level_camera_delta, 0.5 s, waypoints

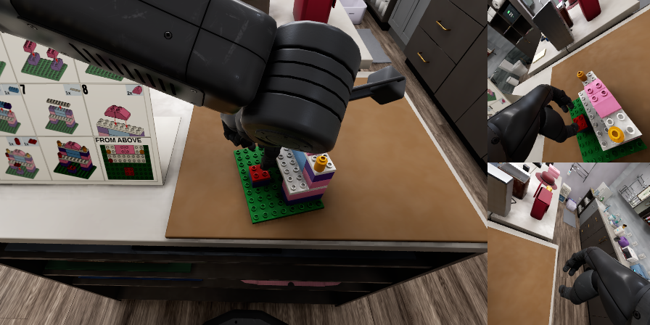R 298 72 301, 0 100 0, 38 0 93, 27, tips 15 25 125, 24 67 125, 6 68 126, -10 40 66, -22 39 59. L 26 301 247, 1 100 1, 27 0 -96, 29, tips 15 -25 124, 24 -69 125, 6 -69 125, -10 -40 66, -21 -39 60. Base. Head 2 42. Camera 386, -1 80 60, 100 1 0

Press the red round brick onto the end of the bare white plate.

R500500500500500500501t500499500i500500500m500500500r500500500l500500499 L530495605500534500496t500499500i500501501m500502500r500500500l500500499 B500500500 E504500
